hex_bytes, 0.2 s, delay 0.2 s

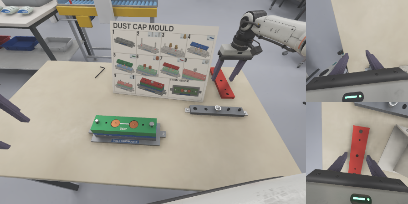R 349 438 512, 0 100 0, -100 0 2, 78. L -389 336 169, 0 100 0, 6 0 100, 70. Base. Camera 467, 0 77 63, 100 0 0

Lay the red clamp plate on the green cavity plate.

8037FD80780080080065080080080080080080074F800800800
